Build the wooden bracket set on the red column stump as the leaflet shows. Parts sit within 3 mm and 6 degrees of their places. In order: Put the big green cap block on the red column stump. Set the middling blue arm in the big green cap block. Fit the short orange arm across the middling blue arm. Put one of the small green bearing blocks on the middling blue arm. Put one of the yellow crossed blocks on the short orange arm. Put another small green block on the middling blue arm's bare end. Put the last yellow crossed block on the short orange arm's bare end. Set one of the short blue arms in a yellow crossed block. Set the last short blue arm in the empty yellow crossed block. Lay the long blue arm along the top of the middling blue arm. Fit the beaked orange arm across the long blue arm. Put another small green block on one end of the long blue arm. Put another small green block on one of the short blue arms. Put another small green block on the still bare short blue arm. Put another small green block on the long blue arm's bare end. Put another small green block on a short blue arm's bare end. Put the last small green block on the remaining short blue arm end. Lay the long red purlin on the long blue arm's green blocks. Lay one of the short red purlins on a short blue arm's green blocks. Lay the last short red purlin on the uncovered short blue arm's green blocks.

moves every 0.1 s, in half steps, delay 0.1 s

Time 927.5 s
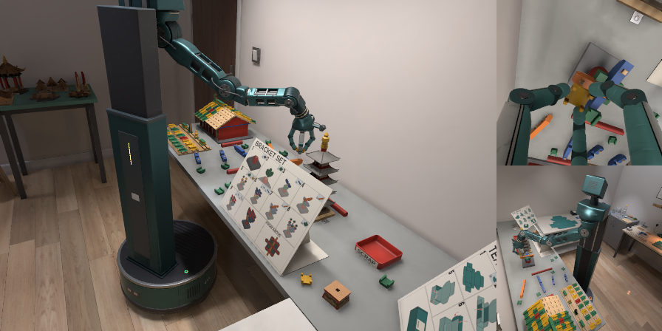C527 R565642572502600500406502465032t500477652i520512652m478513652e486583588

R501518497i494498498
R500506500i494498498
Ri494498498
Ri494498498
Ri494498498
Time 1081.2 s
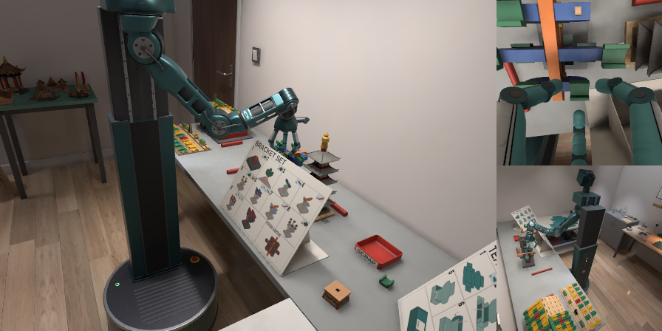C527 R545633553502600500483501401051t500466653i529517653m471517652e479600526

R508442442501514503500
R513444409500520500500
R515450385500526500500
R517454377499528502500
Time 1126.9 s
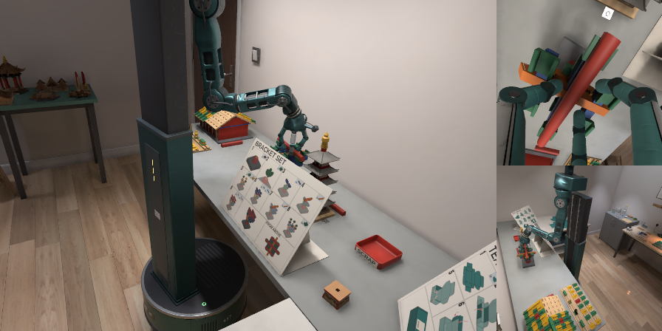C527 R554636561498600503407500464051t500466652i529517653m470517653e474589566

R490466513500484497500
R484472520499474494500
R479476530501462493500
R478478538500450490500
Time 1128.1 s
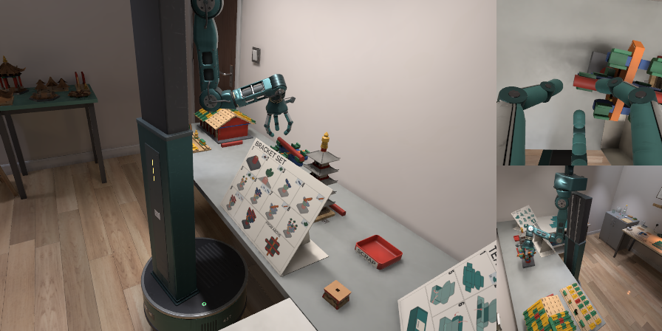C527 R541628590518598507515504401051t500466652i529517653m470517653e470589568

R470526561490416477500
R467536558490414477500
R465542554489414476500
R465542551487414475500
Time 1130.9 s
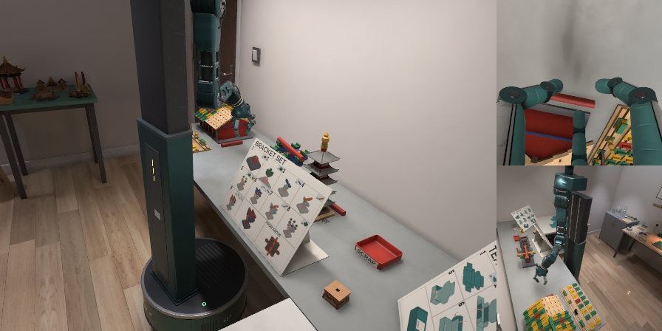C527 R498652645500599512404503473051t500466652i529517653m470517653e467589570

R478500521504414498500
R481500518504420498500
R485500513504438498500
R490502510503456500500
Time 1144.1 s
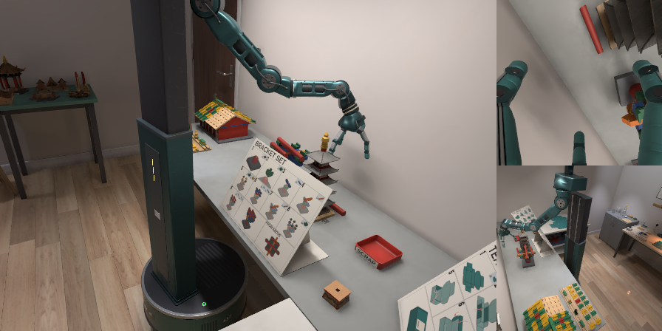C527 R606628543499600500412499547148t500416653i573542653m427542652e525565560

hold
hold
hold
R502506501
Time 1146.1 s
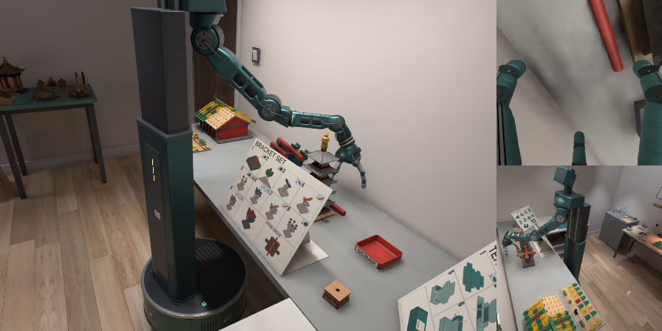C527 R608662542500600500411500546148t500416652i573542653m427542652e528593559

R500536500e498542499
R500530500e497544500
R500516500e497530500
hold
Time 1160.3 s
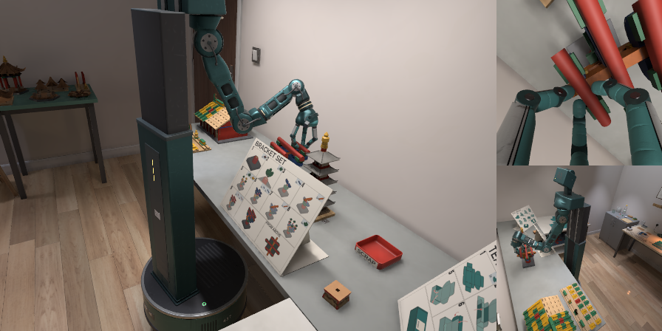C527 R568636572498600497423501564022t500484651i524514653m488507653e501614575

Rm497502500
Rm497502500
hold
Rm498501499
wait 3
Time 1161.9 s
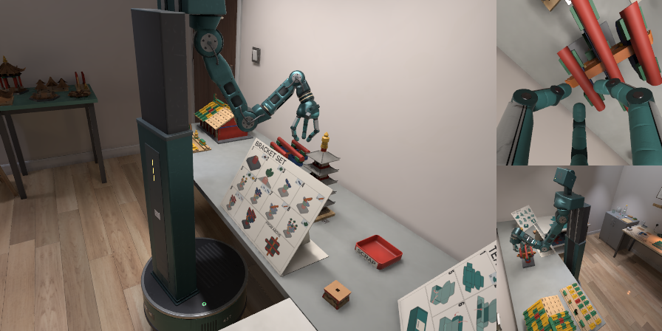C527 R568628572498600497423501564032t500479652i527516653m483510652e505611576

hold
R483482499496502492500t500495500i496498500m494503500
R463458499492500481500t500489500i501500500m490506500
R444438500489498471500t500485500i506503500m485508500
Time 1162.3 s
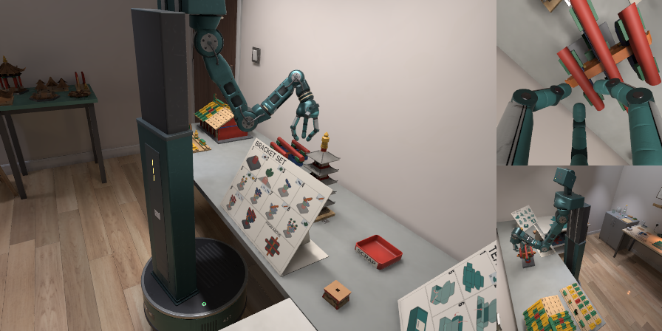C527 R567626572500600495424503565032t500478652i527515653m482510652e504612576

R434428499487500467500t500483500i512507500m484509500
R444438500488500473500t500482500i515509500m483510500
R463458499492500481500t500482500i516509500m483510500
R483478499495500491500t500482500i516509499m483510500
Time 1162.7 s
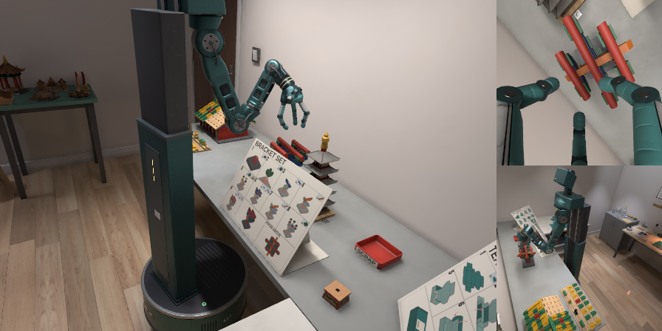C527 R556613572521597488426523563060t500461652i533519653m467519652e495616578

R496494499t500482500i517510499m484509500
Rt500482500i517510500m484509500
Rt500484500i517510500m484509500
Rt500482500i516509500m484509500
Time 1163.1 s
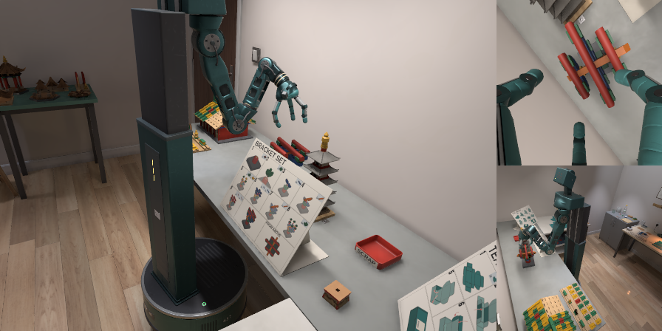C527 R553609572527595485428530562111t500435653i555532653m445532653e493616579

Rt500486500i512507500m487508500
hold
Rt500496500
Rt500499500
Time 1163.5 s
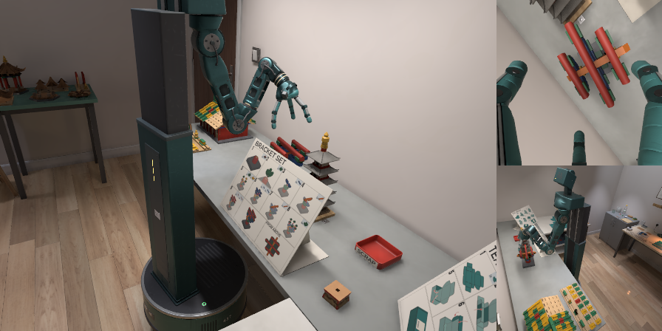C527 R553609572527595485428530562148t500417653i572542653m427542653e493616579

hold
hold
hold
hold
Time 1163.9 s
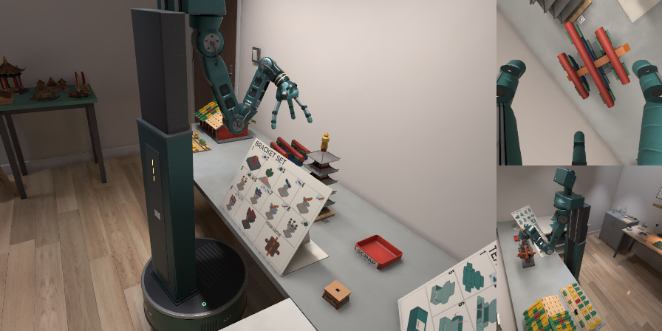C527 R553609572527595485428530562148t500415653i573542653m427542653e493616579

hold
hold
hold
hold
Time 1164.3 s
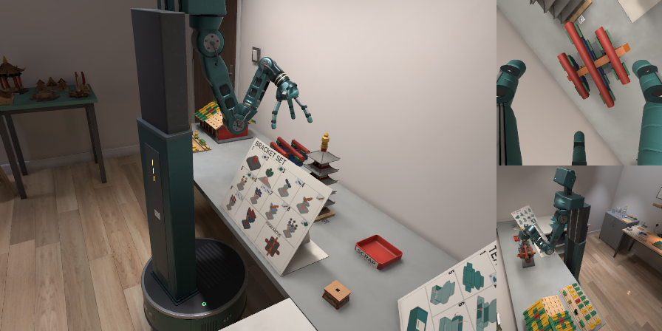C527 R553609572527595485428530562148t500415653i573542653m427542653e493616579

hold
hold
hold
hold
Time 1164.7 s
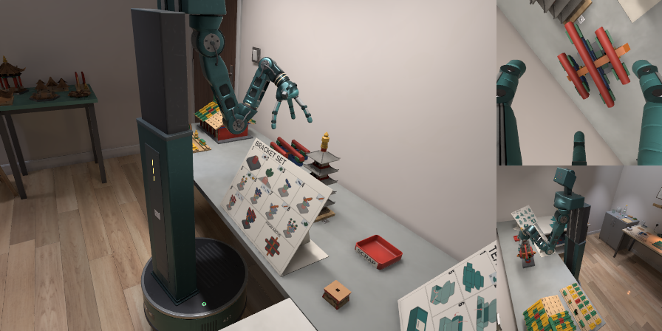C527 R553609572527595485428530562148t500415653i573542653m427542653e493616579

done
